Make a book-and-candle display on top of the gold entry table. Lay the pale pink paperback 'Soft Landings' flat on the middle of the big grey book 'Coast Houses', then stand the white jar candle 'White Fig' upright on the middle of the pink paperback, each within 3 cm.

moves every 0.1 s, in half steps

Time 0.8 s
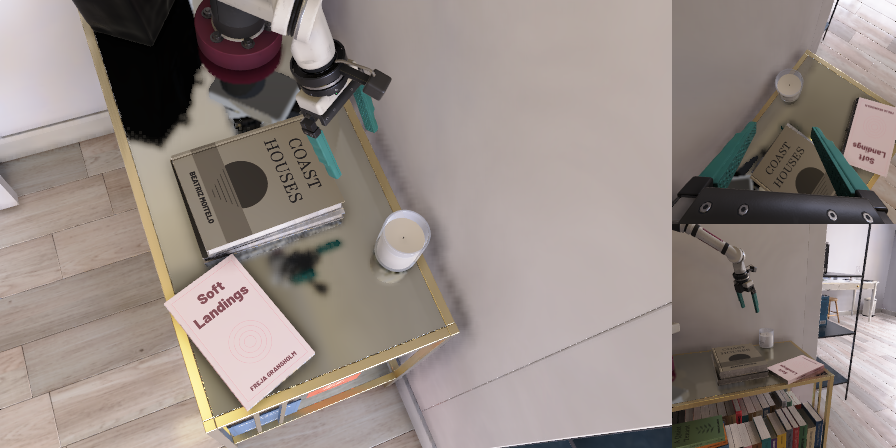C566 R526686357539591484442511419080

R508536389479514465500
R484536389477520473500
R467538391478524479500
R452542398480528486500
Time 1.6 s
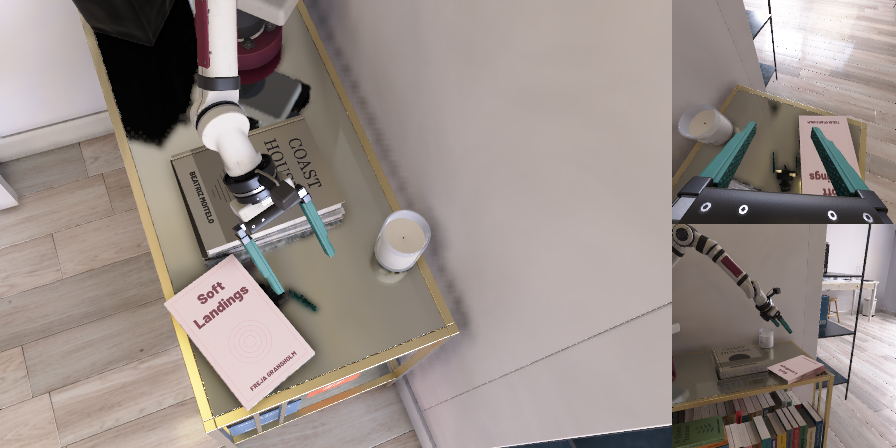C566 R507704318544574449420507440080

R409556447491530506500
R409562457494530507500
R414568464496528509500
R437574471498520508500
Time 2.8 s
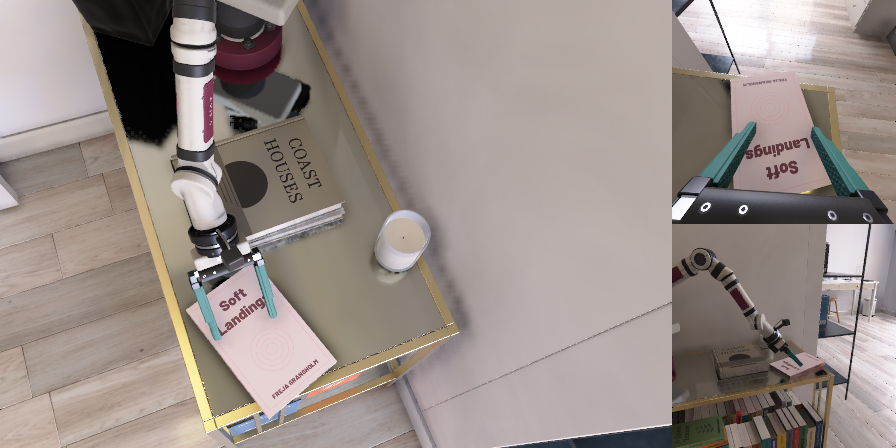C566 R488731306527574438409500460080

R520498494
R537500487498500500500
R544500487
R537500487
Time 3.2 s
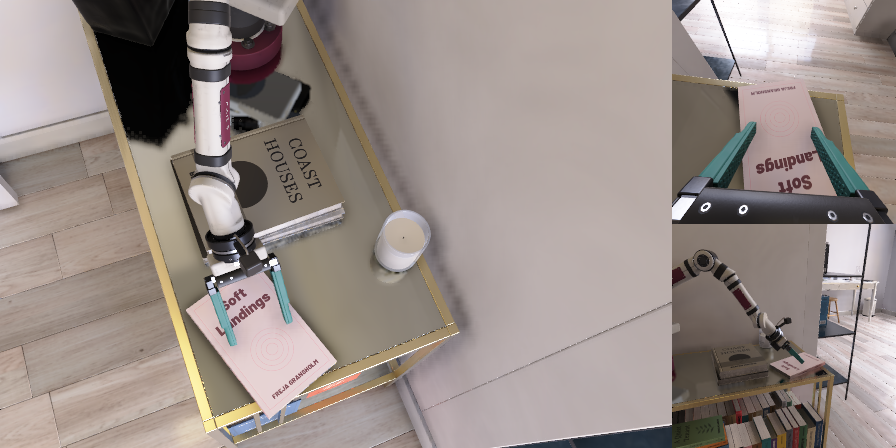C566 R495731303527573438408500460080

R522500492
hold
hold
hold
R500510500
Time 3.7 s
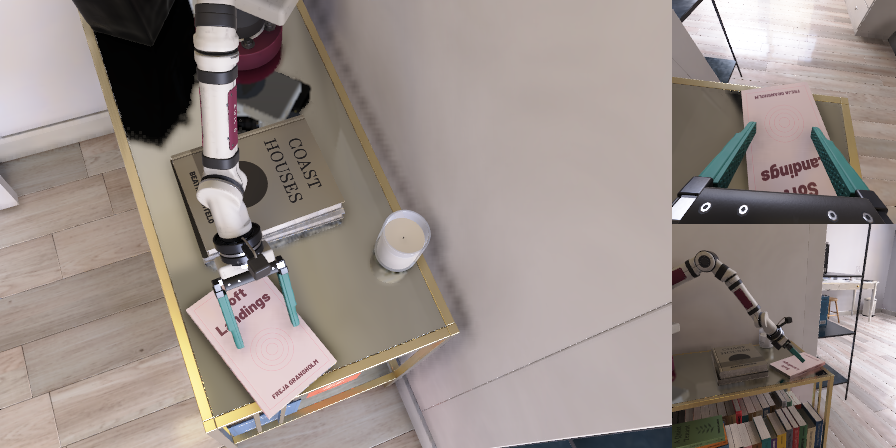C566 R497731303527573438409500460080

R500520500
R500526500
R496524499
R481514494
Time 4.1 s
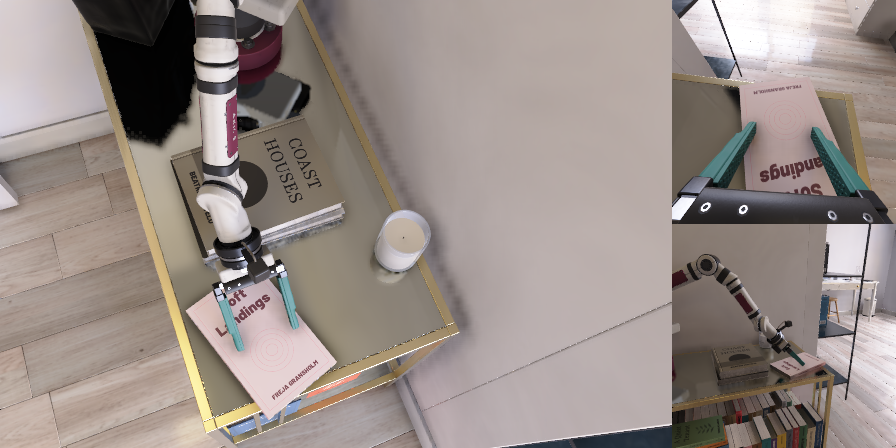C566 R497735302528573437409500460080

R461510492
R445510489
R439510488
R437510487
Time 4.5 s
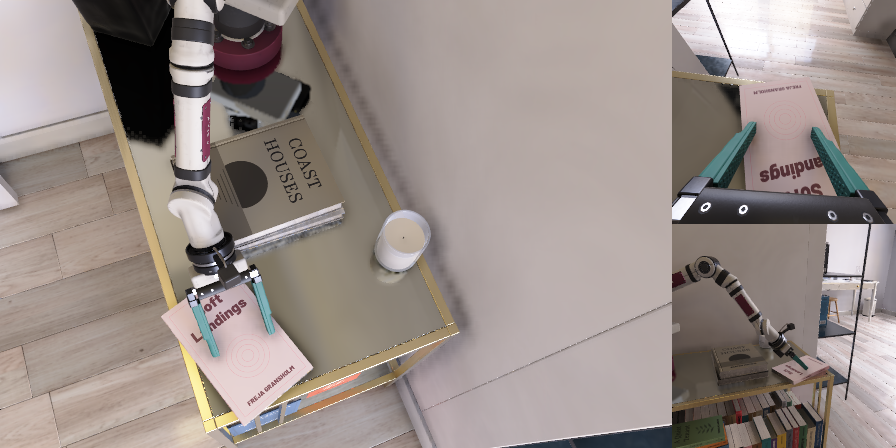C566 R486735300528573437409500459080

R437510487
R445510489
R455506491
R473488494
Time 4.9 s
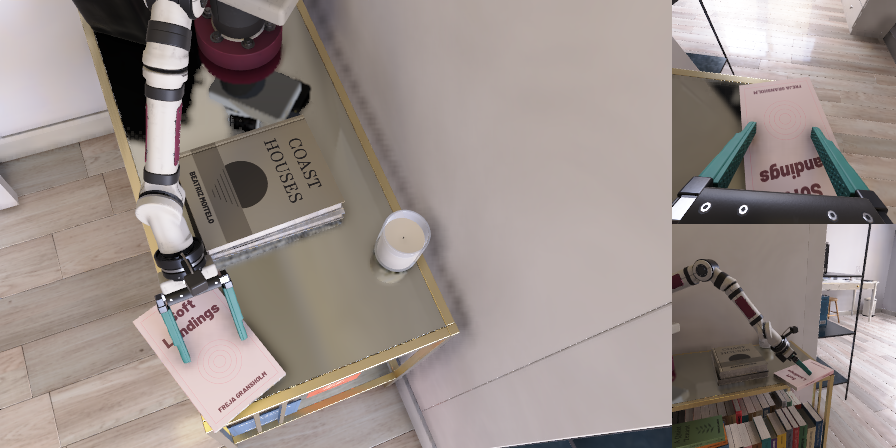C566 R476735298528573438409500459080

R486464499502502498495
R482446510504506482500
R467448522505510464493
R451466531508514451500
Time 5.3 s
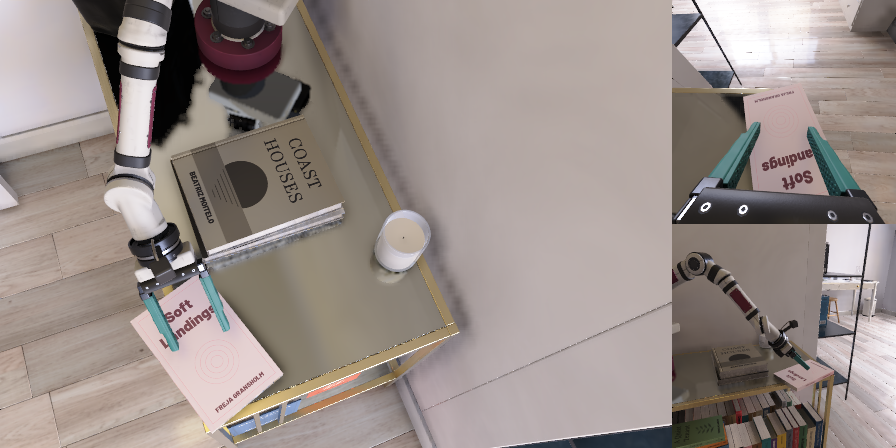C566 R471725300537569438408517464068

R444486535510516443494
R441496537509516438500
R440498535509516437493
R438498534509516437500
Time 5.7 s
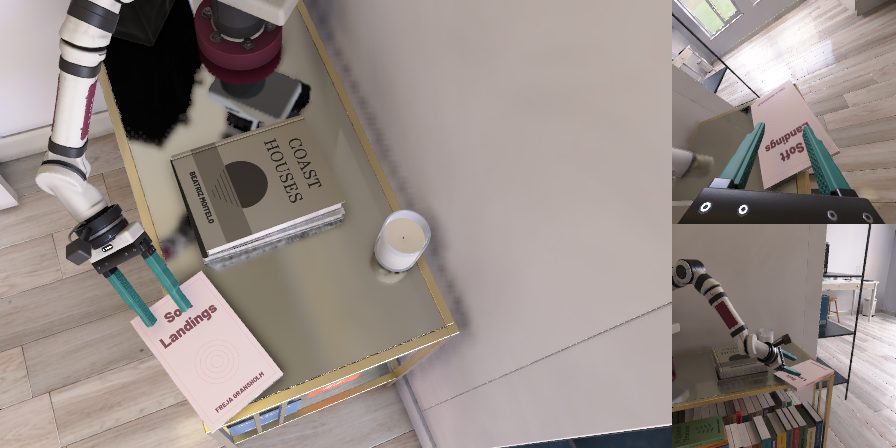C566 R458724308557552436422558477055

R438498534509516438490
R440498533509516438500
R445504531509516438500
R454516527509516438500
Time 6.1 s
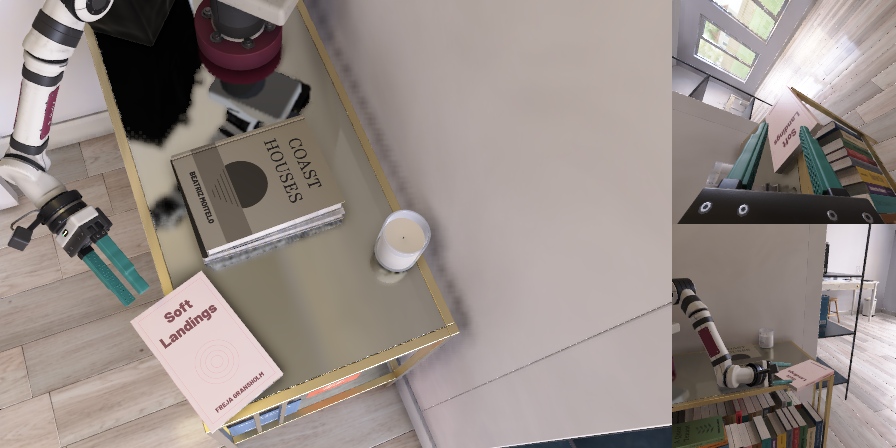C566 R446724315567528432453587490045

R467532520509516438500
R483550513508516440500
R496562507509516447500
R504554503506512460500
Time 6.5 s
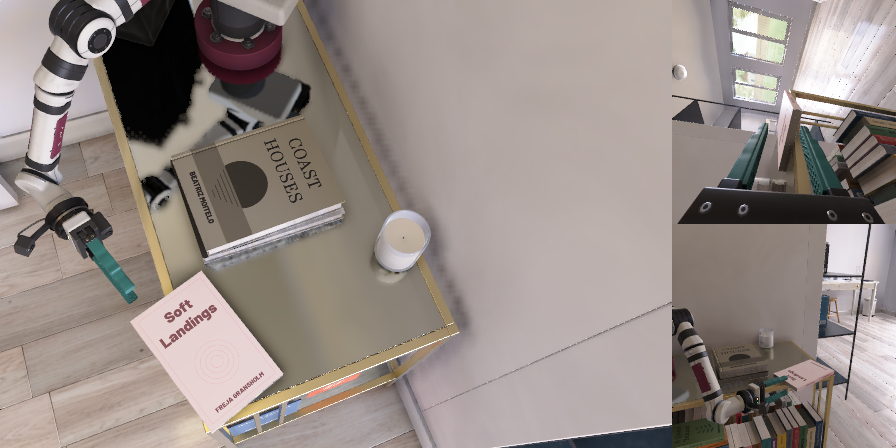C566 R443735317567505426491600499045

R504538499503508474500
R502520498501504486500
hold
hold
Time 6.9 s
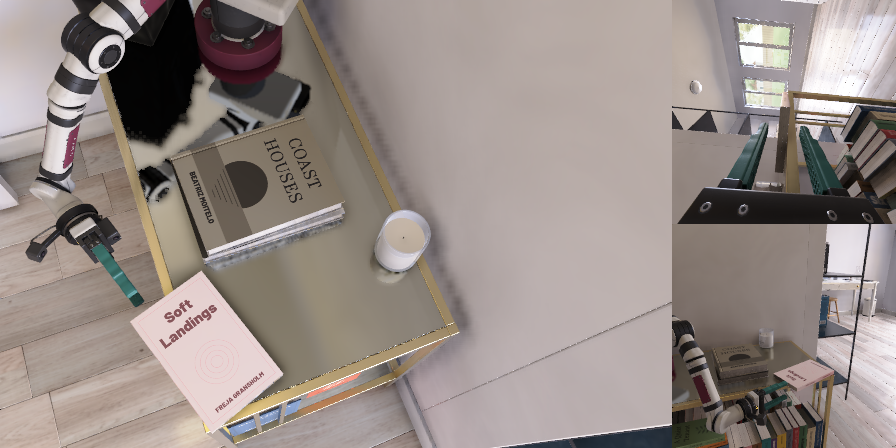C566 R443738317565499424501600499045

R500500500
R502500498502500500497
R511500486
R522500474
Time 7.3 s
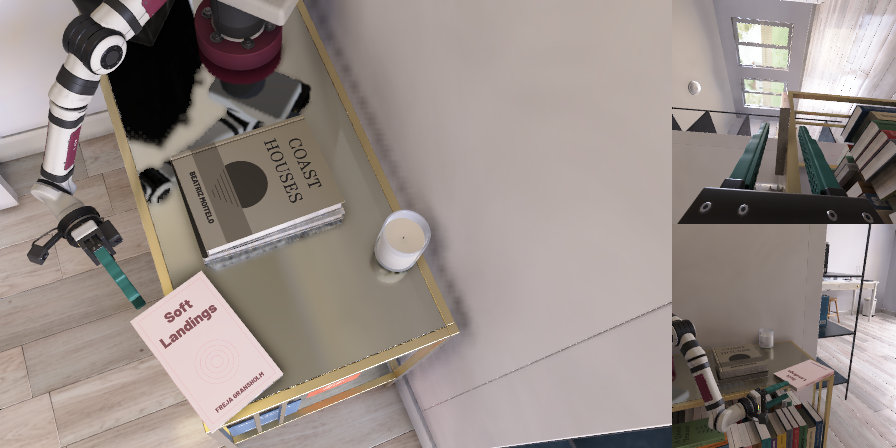C566 R444738316565500424500600500042

R532500464500500502496
R535500458500500502494
R530500463
R524500474
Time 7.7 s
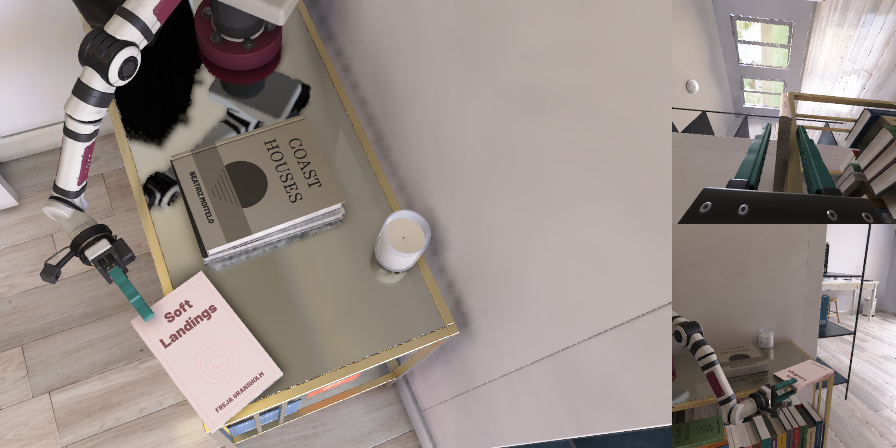C566 R452738308565500424500600500036

R513500486
hold
hold
R500500500500500500464
hold
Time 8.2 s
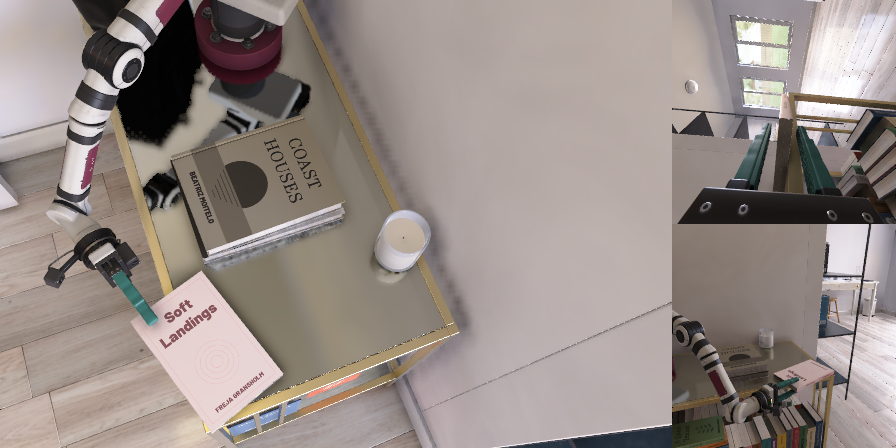C566 R453738307565500424500600500036

hold
hold
hold
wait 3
R500480500
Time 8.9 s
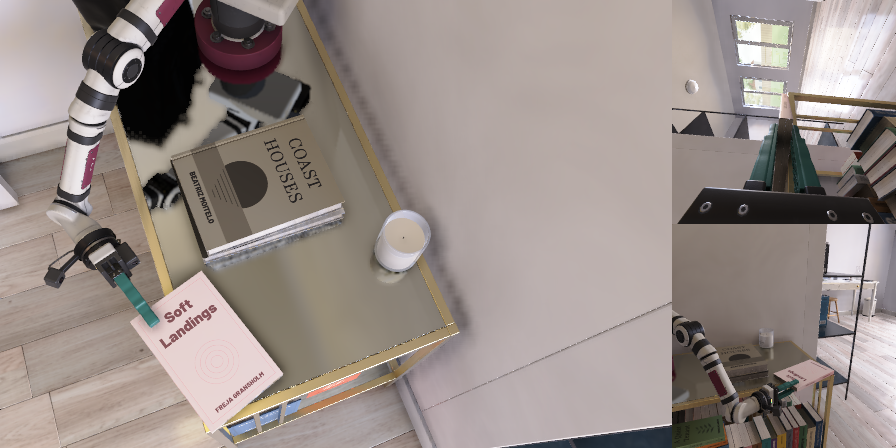C566 R453738307565500424500600500016

R502456502
R504426503
R509410508498494498500
R519416528498480500500
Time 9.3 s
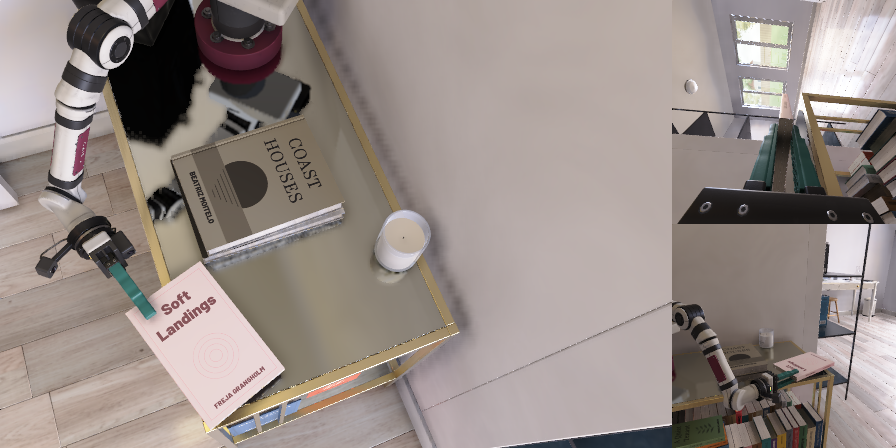C566 R453726308566502425498600501016

R527436548500466502500
R531460559502460502500
R530478563502458502500
R532488564499458504500
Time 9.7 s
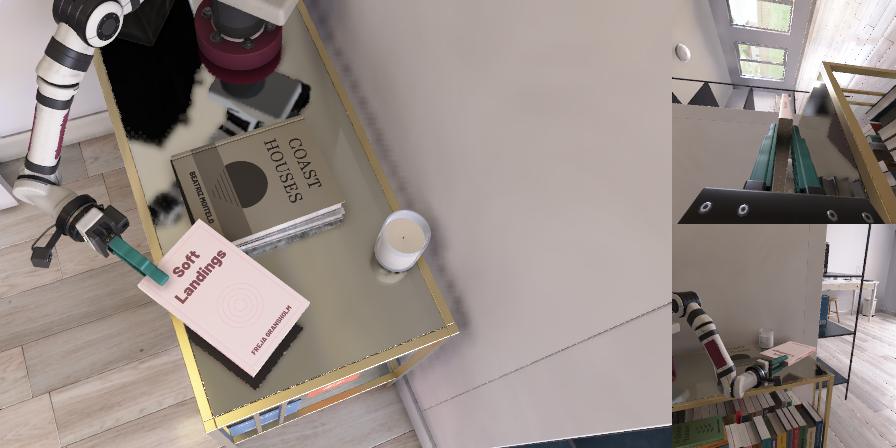C566 R460716319584506446494600502016

R529488565499456504500
R529488565502458502500
R529490565504458503500
R528490565501458504500
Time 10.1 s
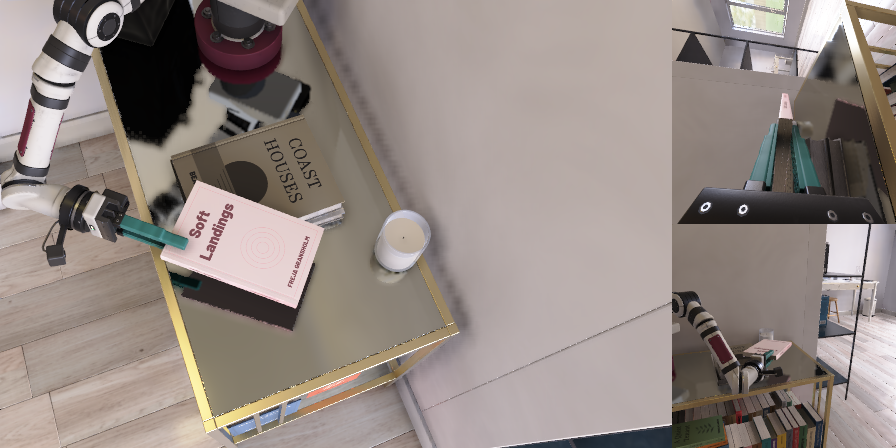C566 R466714333596510475490599500016

R527490567501456504500
R525490566504456503500
R524490564504458503500
R521492555502464502500
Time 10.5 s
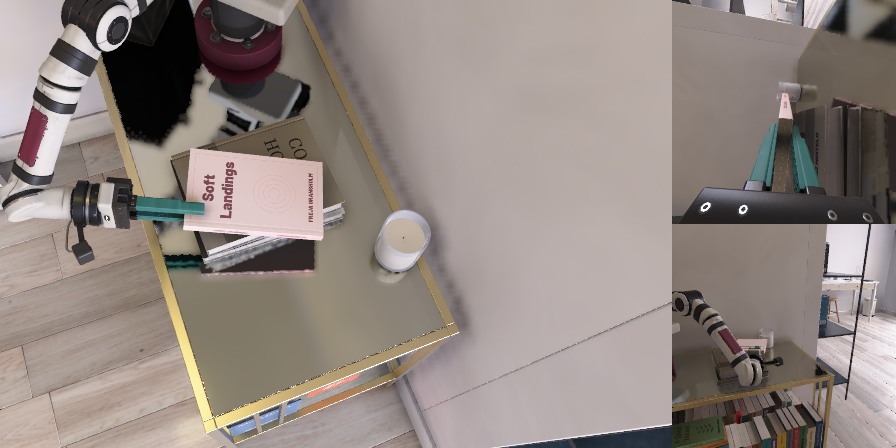C566 R471713347599515506485599498016

R517494546502470502500
R512496533502478500500
R506496520502488500500
R504498509
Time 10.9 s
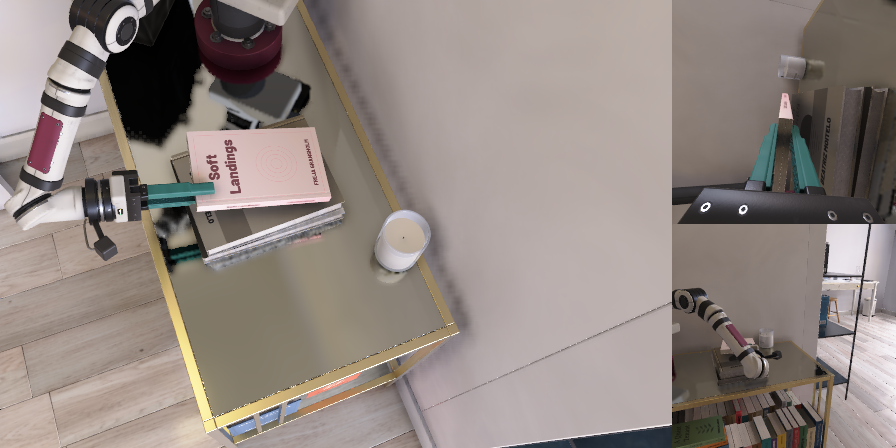C566 R474712354596517522483599495016

R504498503502498498500
R502498500
hold
R500500500
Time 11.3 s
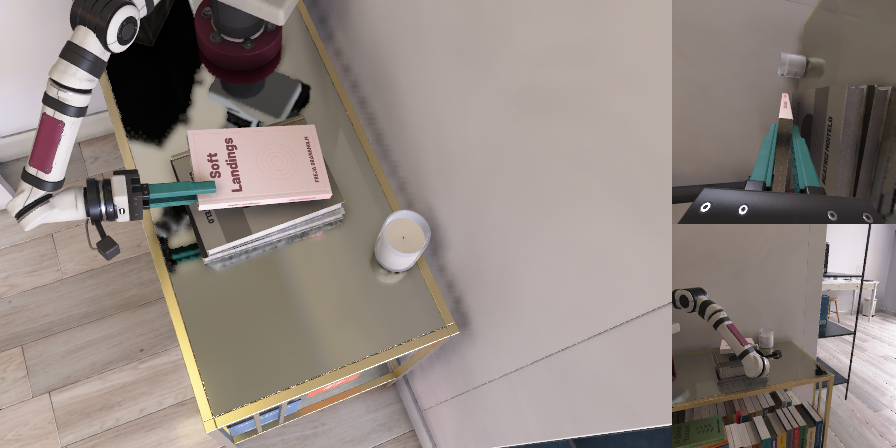C566 R474712355596517524483599496016

R500510500501500496500
R500520502
R502524502
R502522500500500500532
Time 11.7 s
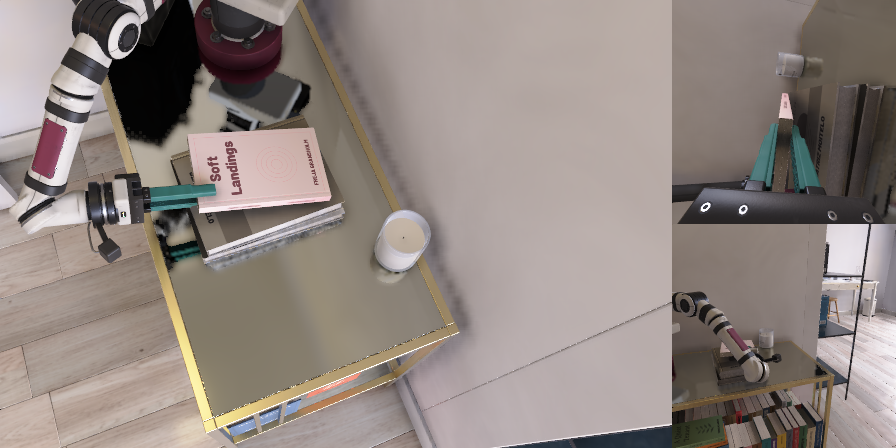C566 R474715355596516523484599496016

R502514500
hold
hold
R500500500
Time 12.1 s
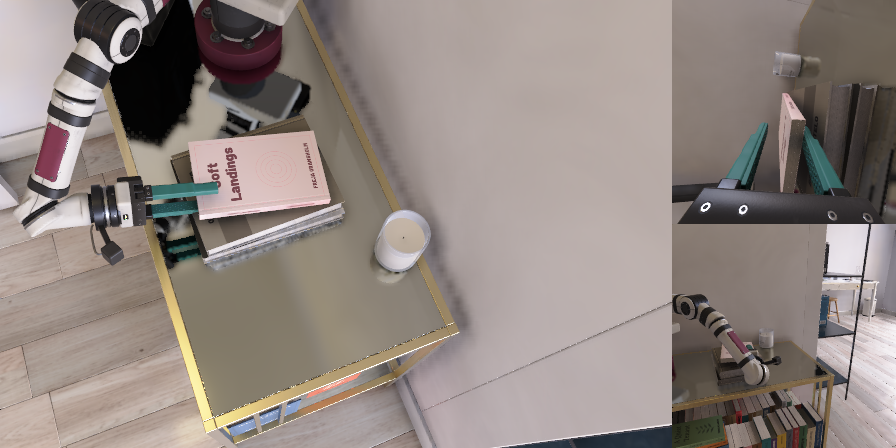C566 R474717355596516524484599496049

hold
R500500500500500502500
R500502500498500510500
R502504500496500522500
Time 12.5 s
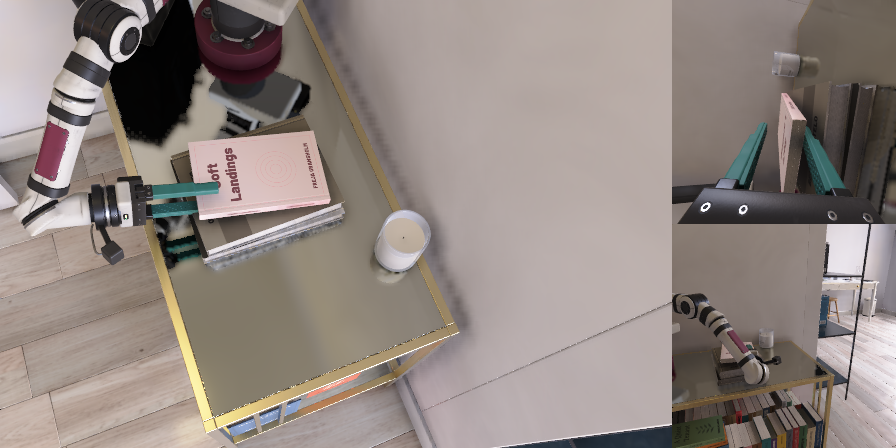C566 R474717355595519524482598495049

R504504501493500535500
R502506500489500543500
R496506499489500545500
R493504496489500543500
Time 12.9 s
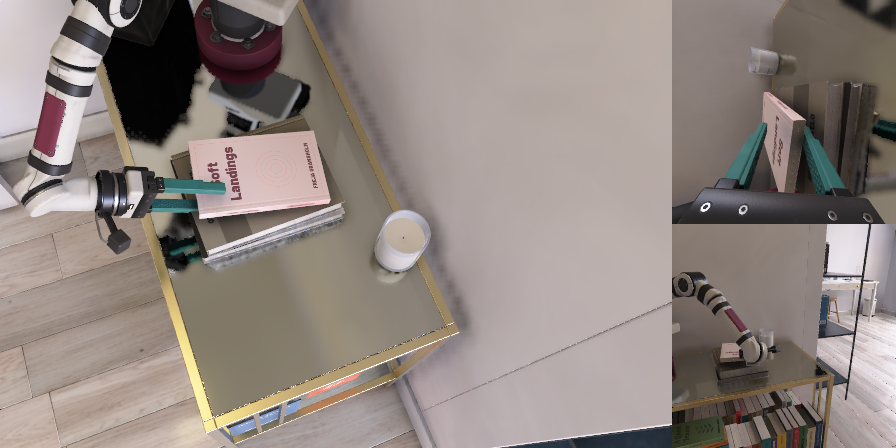C566 R474719355586546521455589489049

R485504495490500537500
R479504494492500531500
R475504495495500524500
R471502494497500516500
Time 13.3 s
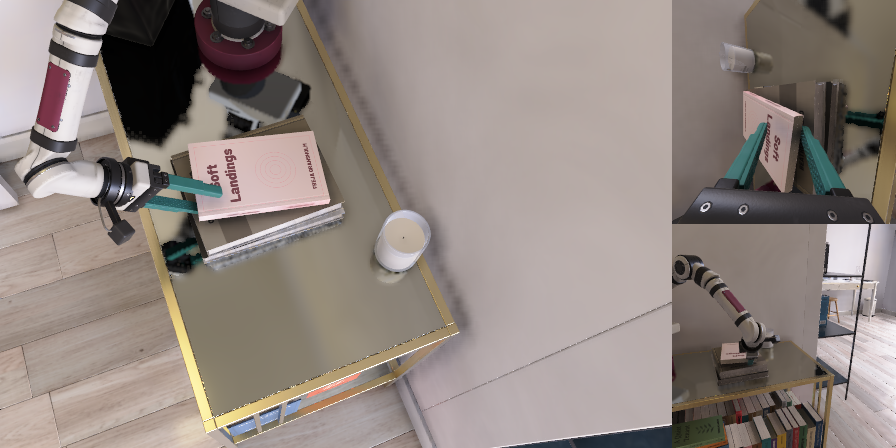C566 R470720354574565518436576485048

R467498493498500510500
R469496494499498506500
R481498494499500504500
R492500498500500502500
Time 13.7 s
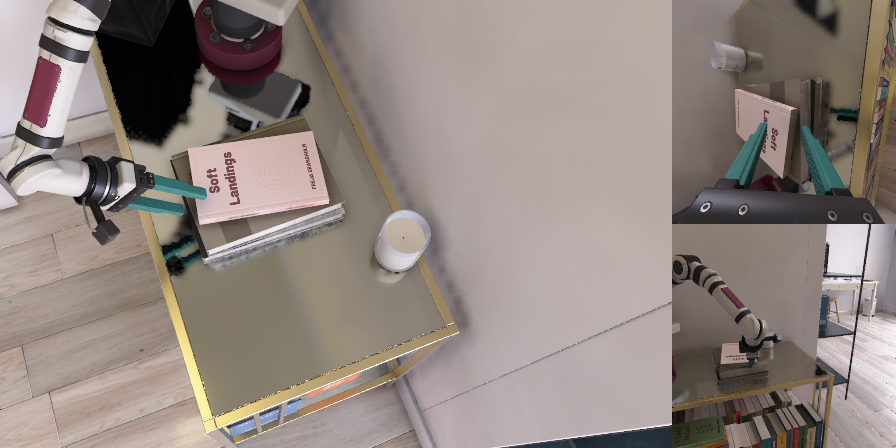C566 R465719353570569517433572484048

hold
hold
R496478497496498501500
R495456495491496502497
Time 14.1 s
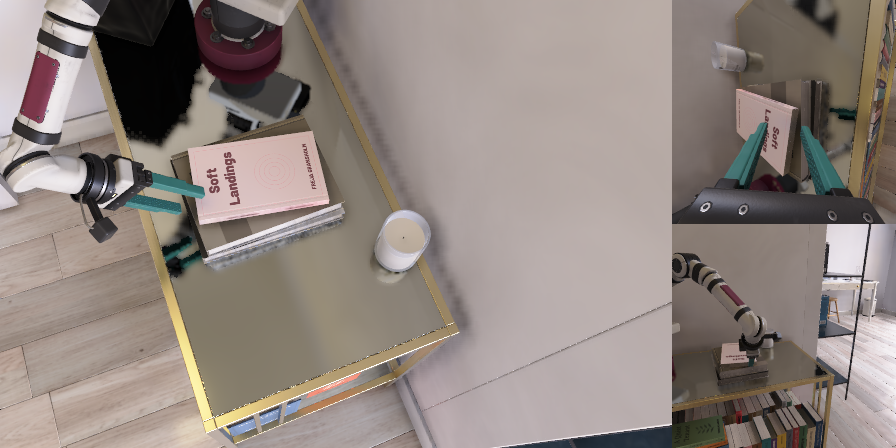C566 R464716352569570516432571482048

R510442492481492504500
R533442486472488507500
R567462483468484508500
R594488480466484507496
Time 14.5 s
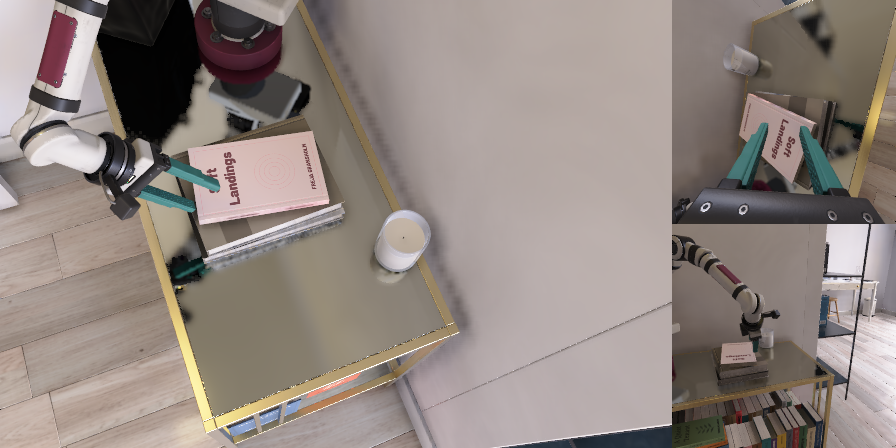C566 R474707349564576507431562462041

R606502481464484507500
R606504479464484507497
R606502479463484509500
R608502479462484508500
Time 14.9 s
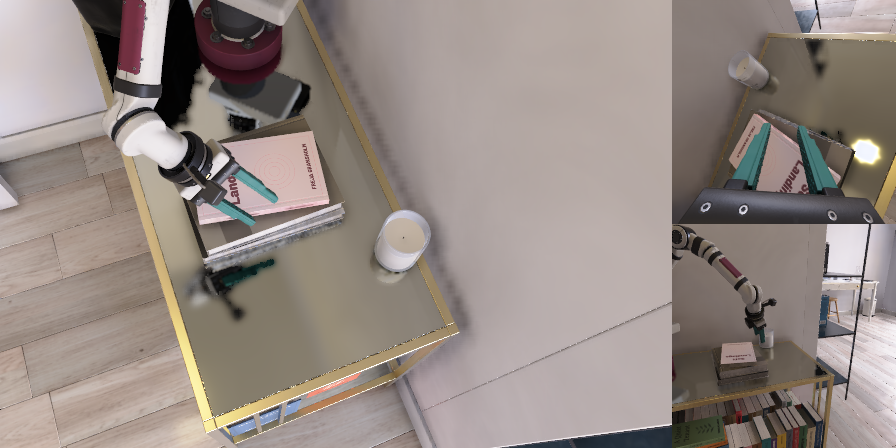C566 R496708345559581494434544439038

R608502479462484508500
R606502479464484507495
R606502479464484507500
R608502479462484506497
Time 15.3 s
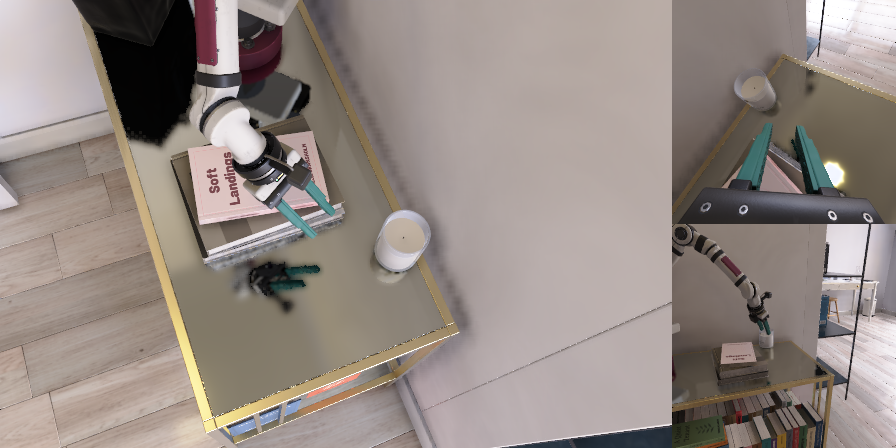C566 R519708341555581479440521423030

R606502479464486507500
R602504480468486506500
R593508482474490505500
R585512485483494503500
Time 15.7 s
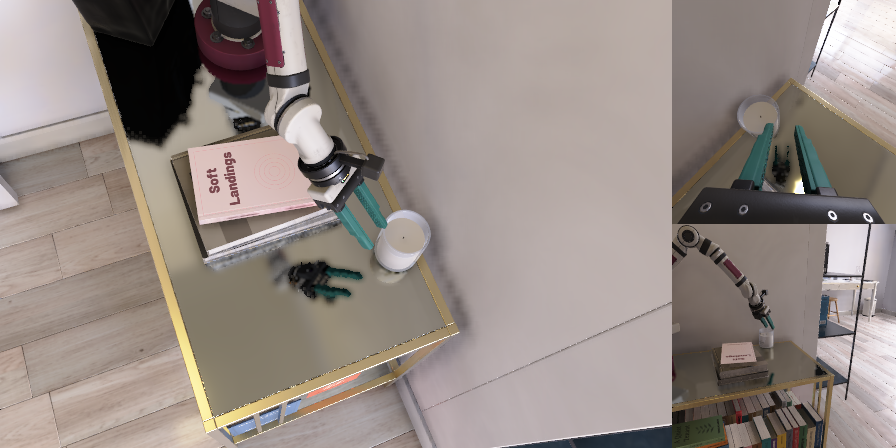C566 R539709337553578468446502416030

R568512487492496500500
R549512490
R528508493
hold
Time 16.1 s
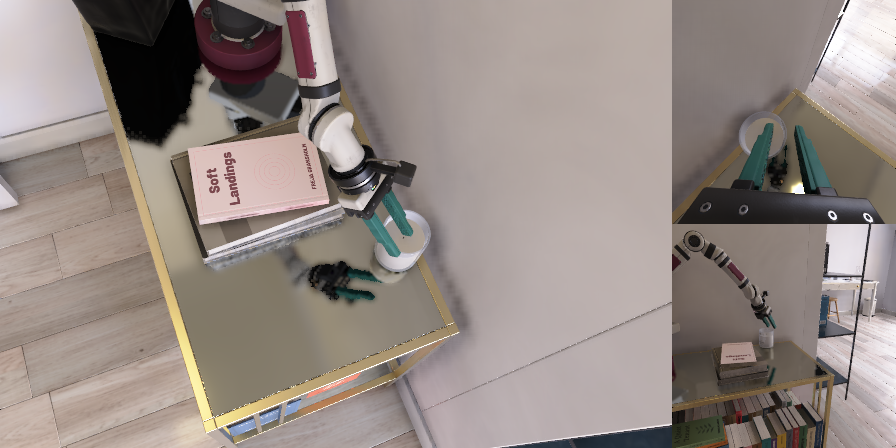C566 R548711335554577467448500415030

hold
hold
R500512498
R503526496
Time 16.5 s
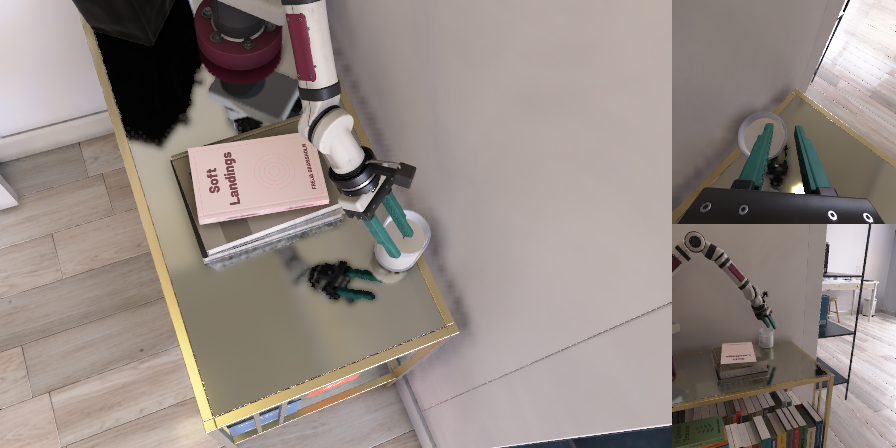C566 R548713335554577467447500415030

R503536496
R503538496
R503536496
R503528496
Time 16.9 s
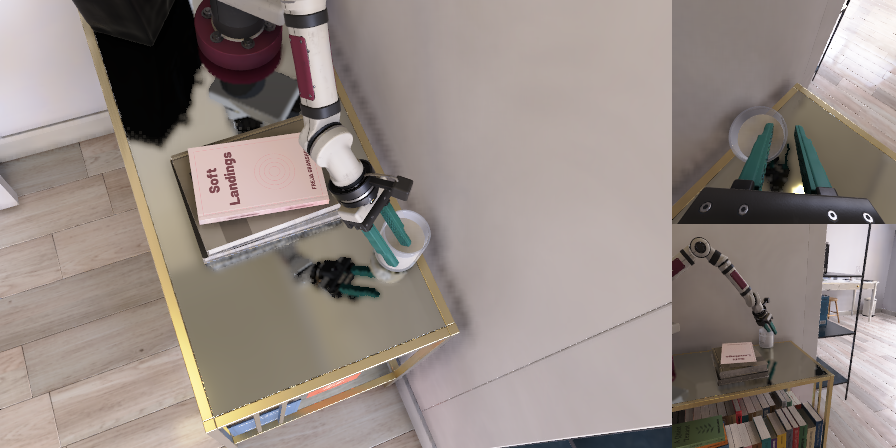C566 R549721334554577467448500415030

R502516498
hold
hold
R500498500500500500470
hold
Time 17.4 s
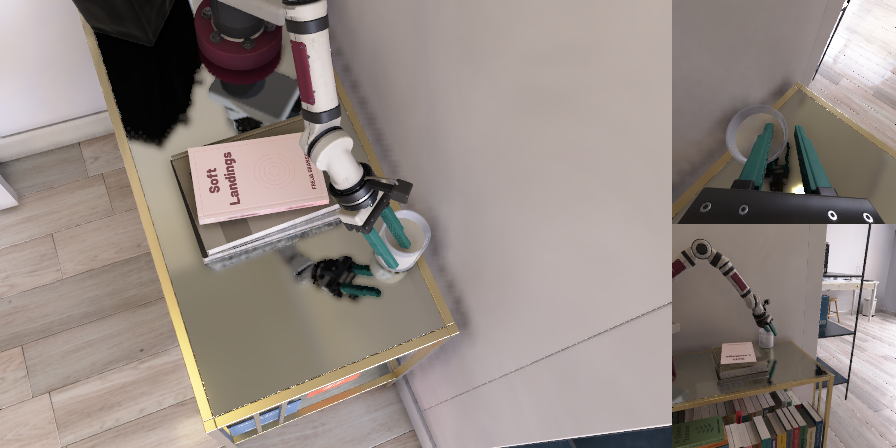C566 R549722334554577467447500415030

R500500500
hold
hold
hold
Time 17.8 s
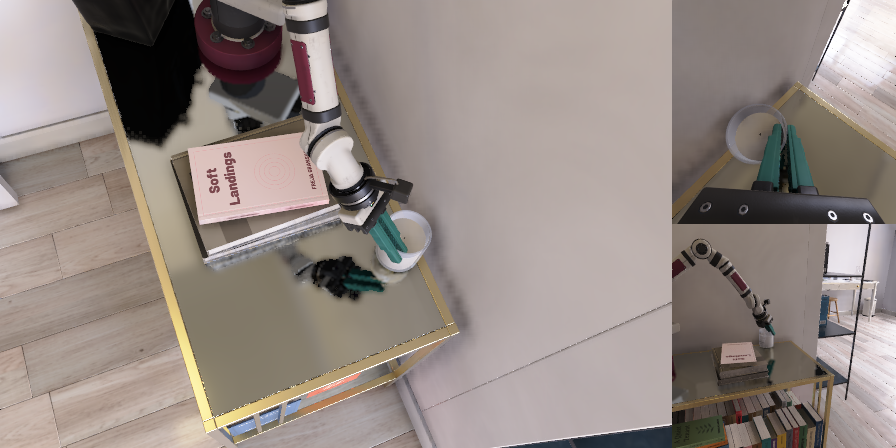C566 R549722334554577467447500415007

hold
hold
R500478500
R500452500
R500422500
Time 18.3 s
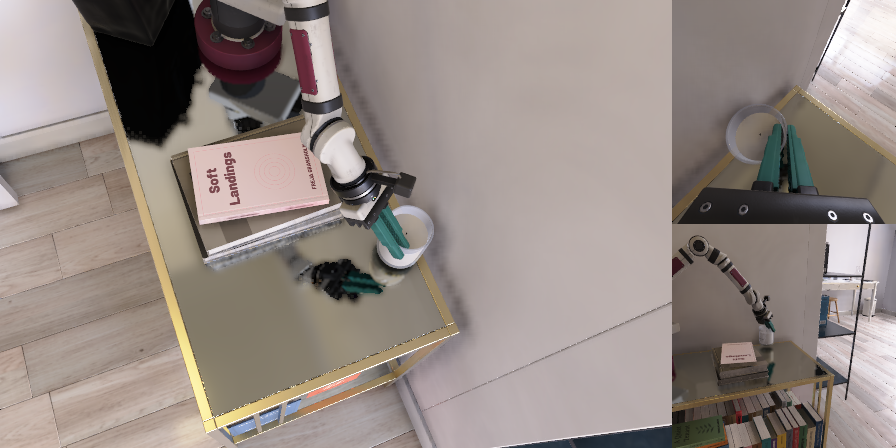C566 R549716334554578467448500415007

R496402501
R474400509
R449414520
R424448533
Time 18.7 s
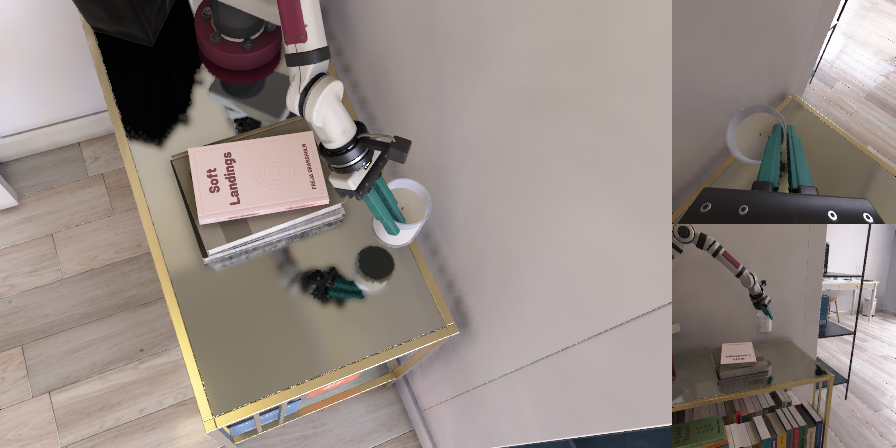C566 R541697337554577467448500415007

R406478540
R397494544
R395498546500502500500
R395500544
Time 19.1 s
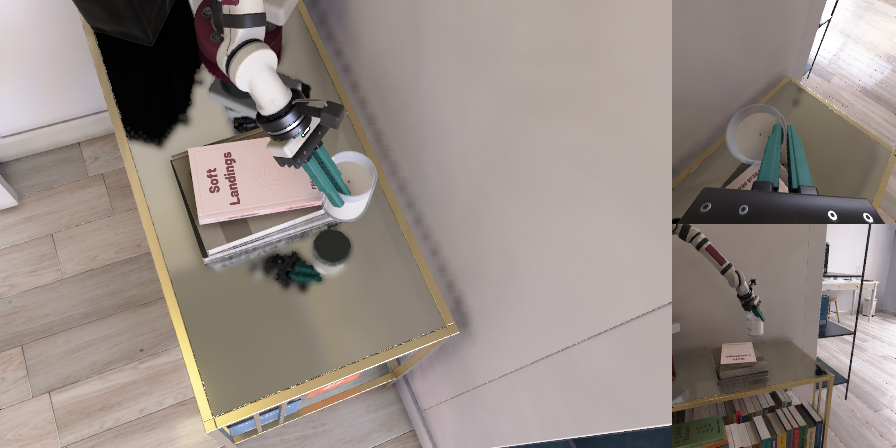C566 R522696346554577466447500415007

R395502544
R395502546
R397500544
R408500540
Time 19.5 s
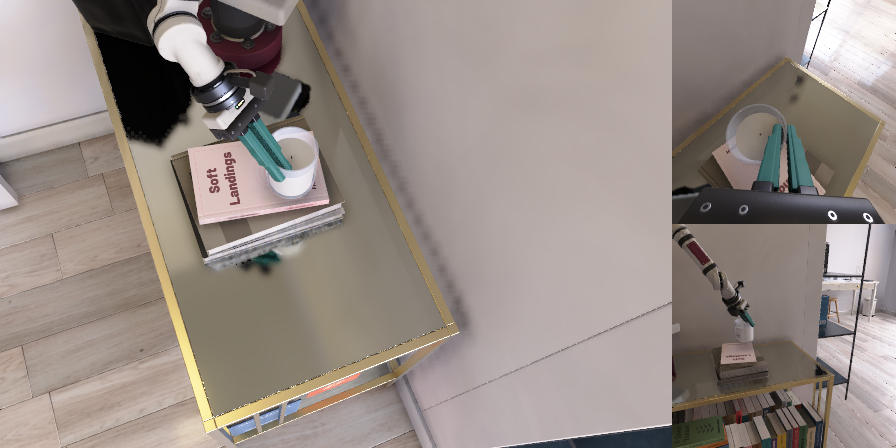C566 R498696356554577466447500415007

R421500535
R444500525
R464500515
R482500507
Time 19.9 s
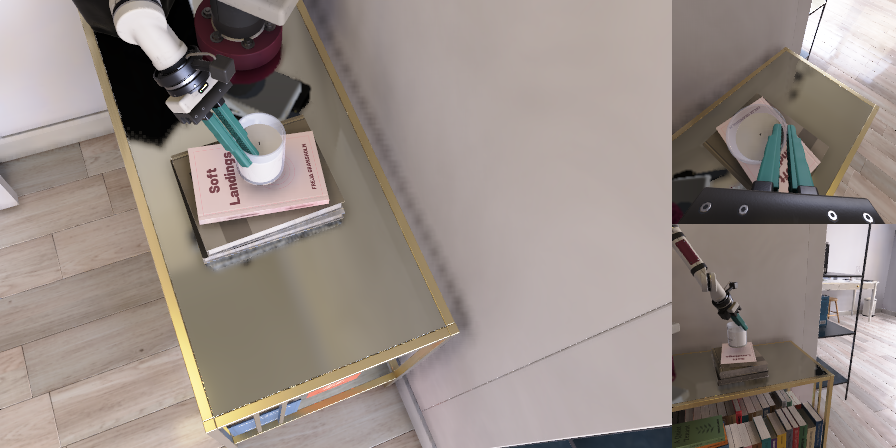C566 R488697361554577466447499415007

hold
hold
hold
R500508500
R498518500
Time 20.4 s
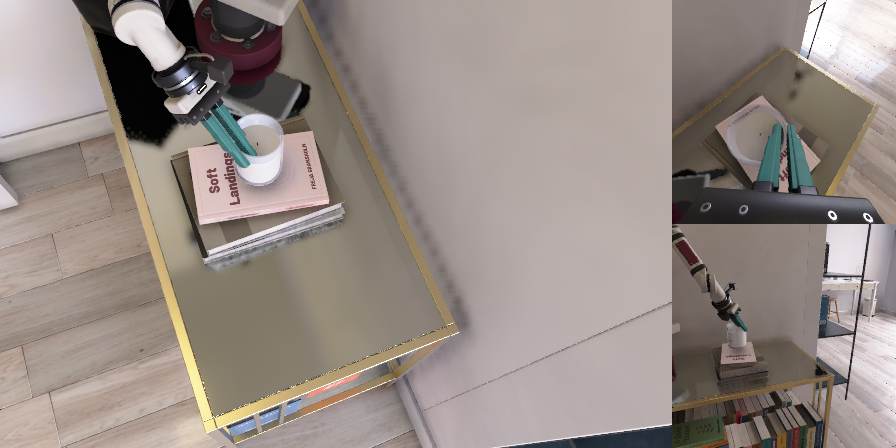C566 R487698361554577466447499415007

R498522500
R498522500
R498522500
R498520500502500500517
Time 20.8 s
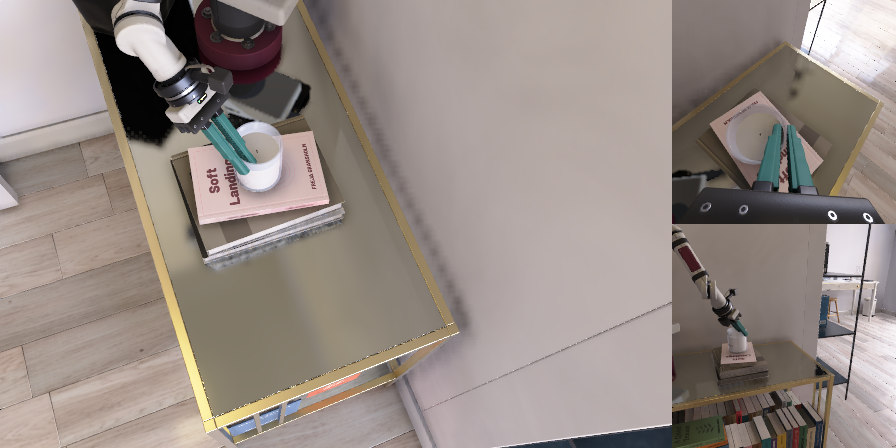C566 R487703360554577466447499415007

R500512502
hold
hold
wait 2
R500498500
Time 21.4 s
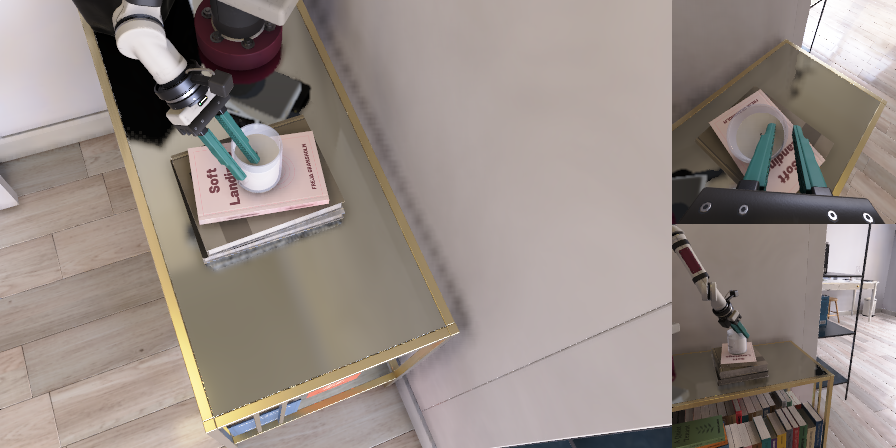C566 R487704361554577466447500415024

R498480500
R495458503500500500513
R486440509
R474434515500500498532
